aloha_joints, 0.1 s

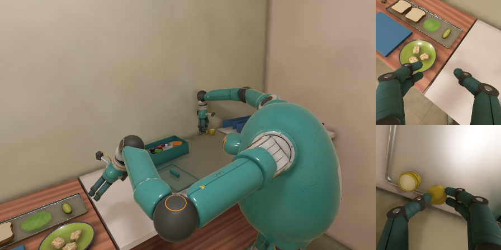R joints 60 79 -57 58 -88 85 91, 465 -590 63, -3 -1 -100, 15 99 -1, 26, tips 0 -22 144, 12 20 145, -12 21 146. L joints 56 79 -37 114 -117 71 -41, 545 329 197, 64 -1 -77, -1 -100 1, 60, tips 0 39 146, 12 -39 147, -12 -38 147. Torso joints 486. Base. Camera -18 896 689, 35 -87 -35, -93 -35 -6
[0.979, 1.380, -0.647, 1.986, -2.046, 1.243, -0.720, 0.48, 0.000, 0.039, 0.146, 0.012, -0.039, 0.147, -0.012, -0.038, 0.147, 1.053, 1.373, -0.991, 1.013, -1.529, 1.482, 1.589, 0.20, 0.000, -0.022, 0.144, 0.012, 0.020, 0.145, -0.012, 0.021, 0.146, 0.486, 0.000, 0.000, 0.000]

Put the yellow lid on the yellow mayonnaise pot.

[0.979, 1.379, -0.648, 1.986, -2.046, 1.243, -0.720, 0.48, 0.000, 0.040, 0.146, 0.012, -0.038, 0.147, -0.012, -0.038, 0.147, 1.047, 1.418, -0.979, 0.988, -1.507, 1.509, 1.404, 0.08, 0.000, -0.012, 0.141, 0.012, 0.015, 0.144, -0.012, 0.015, 0.144, 0.486, 0.000, 0.000, 0.000]
